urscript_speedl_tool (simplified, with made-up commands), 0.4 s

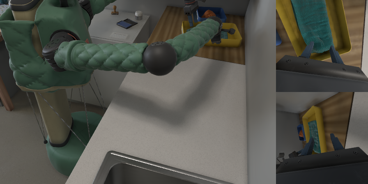R 460 702 1264, 42 65 64, 2 70 -72, 55. L 370 740 1511, 28 94 -16, -57 3 -82, 54. Base. Camera 840, 1 66 75, 100 -2 0

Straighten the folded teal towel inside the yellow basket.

right: speedl(in_tool([0.044, -0.103, 0.200, -0.40, -0.27, -0.02]), a=5)
right: rq_move(137)
left: speedl(in_tool([0.020, 0.061, 0.027, 0.29, -0.36, -0.57]), a=5)
left: rq_move(137)
set_base([0.000, 0.000, 0.000])
